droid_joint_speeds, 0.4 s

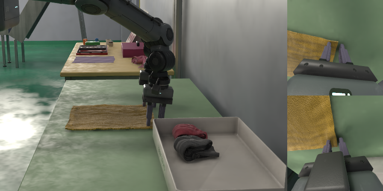R joints 87 12 -122 61 -63 17 53, 556 -139 818, -10 0 -99, 99 0 -10, 28. L joints 88 7 -125 60 -60 20 57, 557 112 818, -10 0 -99, 99 0 -10, 28. Torso joints 430. Base. Camera 438 -1554 1260, 6 97 -24, 100 -6 0

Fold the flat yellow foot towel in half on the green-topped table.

[-0.02, -0.01, -0.01, -0.02, 0.01, 0.00, -0.01, 1.00, -0.02, -0.01, -0.01, -0.02, 0.01, 0.00, -0.01, 1.00, -0.001, 0.000, 0.000, 0.000]
